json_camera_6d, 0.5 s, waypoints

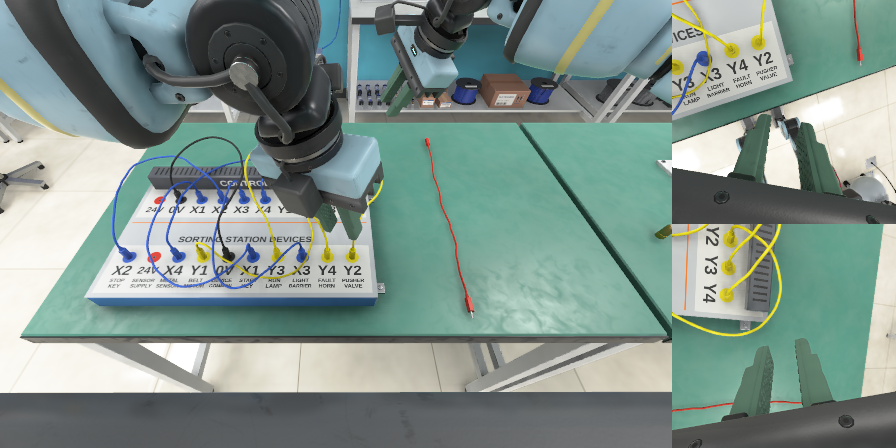R 99 -219 514, -32 34 88, -30 -92 24, 21. L 6 0 341, 25 56 79, 85 26 -45, 24. Base. Head 0 51. Camera 1365, 0 -63 -78
{"right": {"position": [0.099, -0.219, 0.514], "rotation": [-0.897, 0.187, -0.400, -0.301, -0.923, 0.242], "gripper": 0.021}, "left": {"position": [0.006, 0.000, 0.341], "rotation": [0.457, -0.789, 0.411, 0.854, 0.260, -0.452], "gripper": 0.024}, "base": [0.000, 0.000, 0.000], "head": [-0.001, 0.891]}

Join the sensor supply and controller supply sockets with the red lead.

{"right": {"position": [0.105, -0.244, 0.503], "rotation": [-0.859, 0.359, -0.365, -0.442, -0.880, 0.174], "gripper": 0.021}, "left": {"position": [0.019, -0.005, 0.315], "rotation": [0.410, -0.741, 0.532, 0.888, 0.193, -0.417], "gripper": 0.024}, "base": [0.000, 0.000, 0.000], "head": [-0.001, 0.891]}
